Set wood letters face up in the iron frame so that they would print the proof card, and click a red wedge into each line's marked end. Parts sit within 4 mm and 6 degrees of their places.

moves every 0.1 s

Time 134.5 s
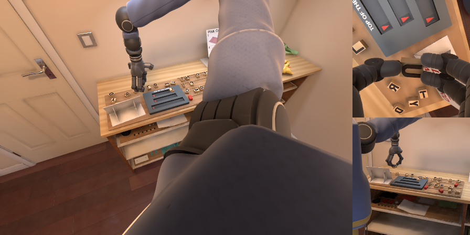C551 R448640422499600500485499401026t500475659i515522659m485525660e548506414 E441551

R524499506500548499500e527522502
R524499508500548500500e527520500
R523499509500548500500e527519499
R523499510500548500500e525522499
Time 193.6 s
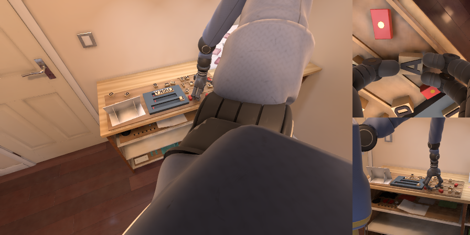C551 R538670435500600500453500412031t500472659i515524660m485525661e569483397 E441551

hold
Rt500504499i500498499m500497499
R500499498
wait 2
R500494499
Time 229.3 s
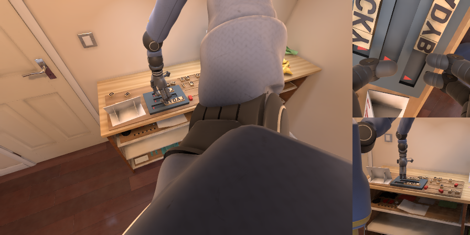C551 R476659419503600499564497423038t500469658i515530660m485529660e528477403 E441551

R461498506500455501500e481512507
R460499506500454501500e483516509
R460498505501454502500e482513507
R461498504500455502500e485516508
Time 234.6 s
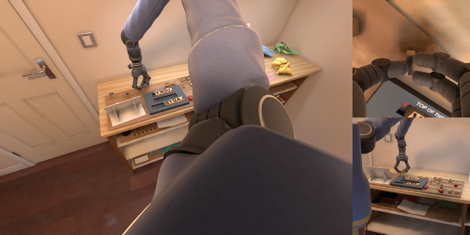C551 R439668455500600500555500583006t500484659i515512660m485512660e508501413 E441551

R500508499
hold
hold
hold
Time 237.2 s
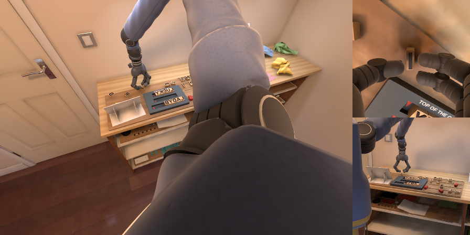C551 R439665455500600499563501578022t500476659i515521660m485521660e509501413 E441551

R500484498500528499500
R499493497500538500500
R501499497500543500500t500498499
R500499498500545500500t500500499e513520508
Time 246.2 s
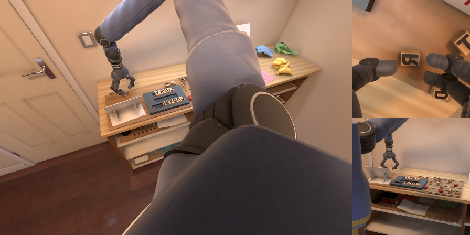C551 R415662439501600499433500426038t500469659i515529660m485529660e503512415 E441551

R498509502
R502502500
R502500499
hold
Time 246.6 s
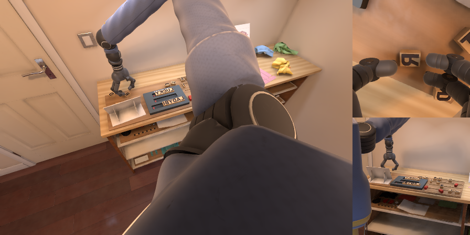C551 R414664440499600500432499427038t500469659i515529660m485529660e501513416 E441551

hold
R501501500500499499500
R501505500500498499500
R501510500501498500500
R501513500501498500500
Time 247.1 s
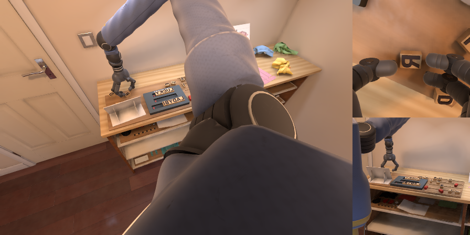C551 R414667440500600500433500425038t500469659i515529660m485529660e500514416 E441551

R500511500
R500506499
R501502498
hold
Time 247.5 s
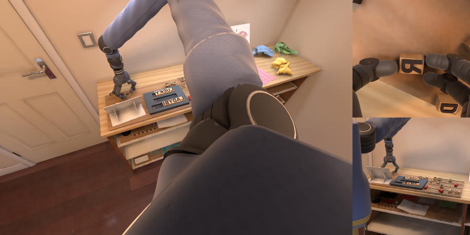C551 R414671440500600500434500425038t500469659i515529660m485529660e499516416 E441551

hold
R500498499t500506500i500496500m500496500
Rt500507500i500495500m500495500
Ri500495500m500495500
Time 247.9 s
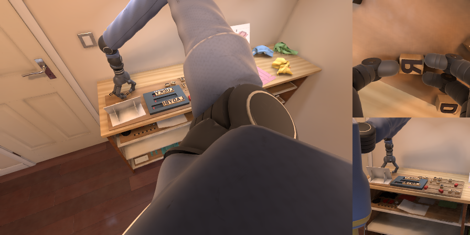C551 R414671440500600500434500425031t500473659i515527660m485527660e498516416 E441551

Rt500499500i500495500m500495500
Rt500499499i500499500m500499500
Rt500501498i500499499m500499499
hold
Rt500504499i500498499m500498499
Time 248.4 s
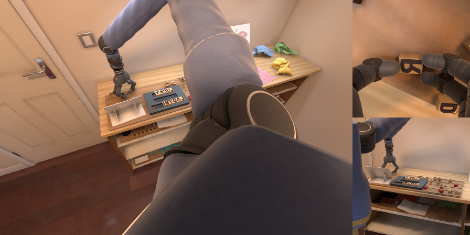C551 R414671440500600500434500425029t500473658i515525660m485524659e498516416 E441551

Rm500498500
hold
Rt500503499
R500498499
R500493499
R501486498500499501500
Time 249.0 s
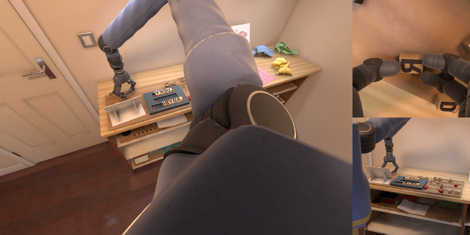C551 R414669440500600500434500425029t500474658i515525660m485524660e499516416 E441551

R504471497500498501500
R509458495500496500500
R521451489500490500500
R533453483500483499500
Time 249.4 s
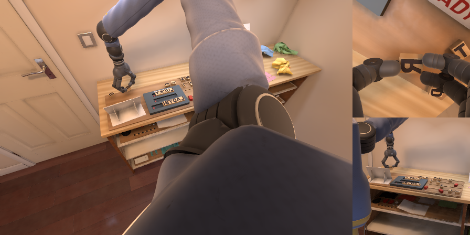C551 R421653437499600500443500418029t500474658i515525660m485524660e509506415 E441551

R543460479500478499500e547479496
R548467477500475499500e551485496
R553476475500472499500e554491496
R556487473500470498500
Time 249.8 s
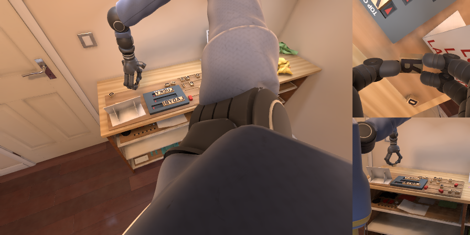C551 R438641429498600501473500404028t500474658i515525660m485524660e532498413 E441551

R558497472500470498500
R555502472499471498500
R553508474499472498500
R547518477500475499500
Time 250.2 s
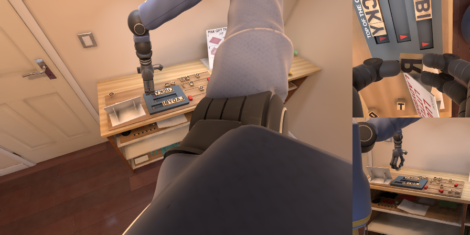C551 R461642418499600500515500401028t500474658i515525660m485524660e556502410 E441551

R540528480500479499500
R526534486500486499500
R512535493500493499500
R504533496
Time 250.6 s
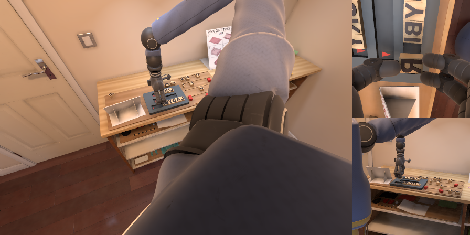C551 R472658412499600500537500407028t500474658i515525660m485524660e564511411 E441551

R501528498m500497499
R500516499
R501507499
hold
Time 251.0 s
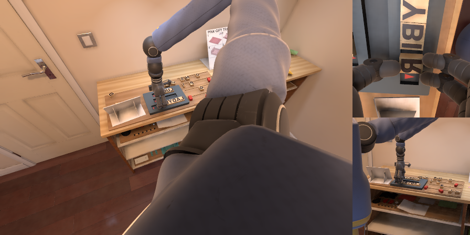C551 R473665412500600500537500407028t500474658i515524660m485524660e561514413 E441551

hold
hold
hold
hold
hold
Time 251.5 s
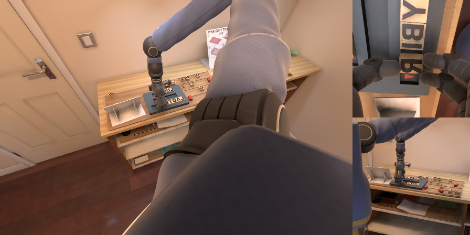C551 R473665412499600500537500407028t500474658i515524660m485524660e561514413 E441551

R501499499e501506501
R502499500501501499500e501505501
R503499500e501505501
R504499500e503503500
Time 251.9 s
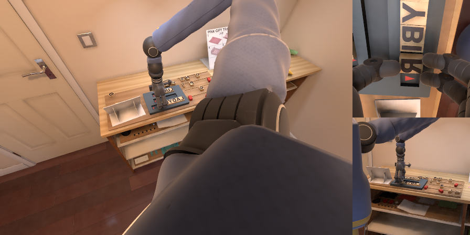C551 R474665413500600500536500407028t500474658i515524660m485524660e561515413 E441551

R503501500
R502503499
R500503499
R500503499
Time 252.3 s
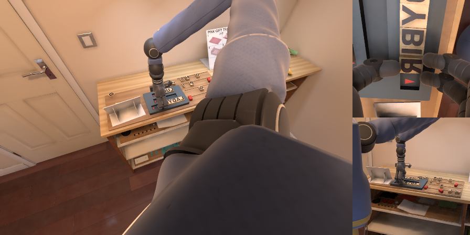C551 R474667413500600500536500407028t500474658i515525660m485525660e561515414 E441551

R501503499
R502503499
R501502499
hold
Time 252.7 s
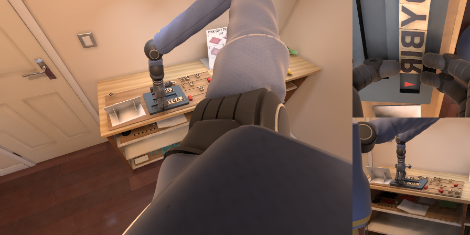C551 R474669413500600500536500407028t500474659i515524660m485524660e560516414 E441551

hold
Rt500502499i500499500m500498499
Rt500501500m500499500
R501498499t500499500i500501500m500501500
R501497499t500497500i500503500m500503500
R501492499t500496500i500504500m500504500
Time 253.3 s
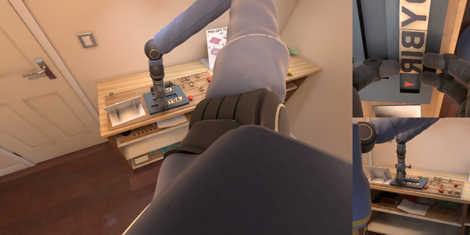C551 R475669413500600500536500407029t500473659i515525660m485525660e561516414 E441551

R502487499t500496500i500504500m500504500
R507483501m500503500e525514496
R512482503500501500500e534520494
R516482504e530515493
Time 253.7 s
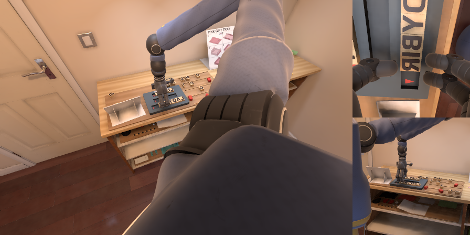C551 R478662414500600500536500407038t500469659i515529660m485529660e571520412 E441551

R518486505500501500500e522503492
R520493506e516491491
R522498506500501499500e511482491
R522498506500502499500e504477492
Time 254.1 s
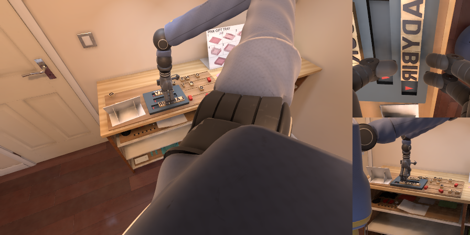C551 R484659416499600500535500406038t500469659i515529660m485529660e578517408 E441551

R522497506e502471491
R530497509500501500500e501463487
R540498513500502500500e507465484
R546498515500503500500e513471482
